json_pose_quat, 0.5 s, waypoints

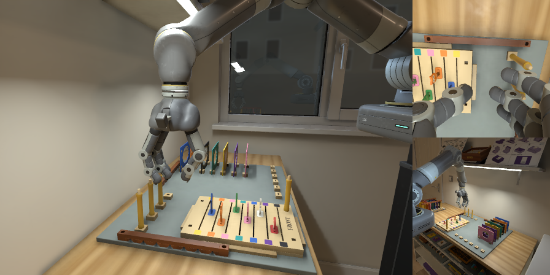R 708 94 165, 1 -1 -100, 97 -24 2, 24, tips 0 -25 176, 30 37 178, 0 22 178, -30 37 178. Base. Camera 652 612 361, -3 -98 -21, -100 3 1
{"arm": {"position": [0.708, 0.094, 0.165], "rotation": [0.008, 0.787, 0.617, 0.003], "gripper": 0.024, "thumb": [0.000, -0.025, 0.176], "index": [0.030, 0.037, 0.178], "middle": [0.000, 0.022, 0.178], "ring": [-0.030, 0.037, 0.178]}, "base": [0.000, 0.000, 0.000]}

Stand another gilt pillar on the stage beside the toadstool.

{"arm": {"position": [0.796, 0.106, 0.160], "rotation": [0.001, 0.787, 0.617, 0.000], "middle": [0.000, 0.023, 0.179]}}
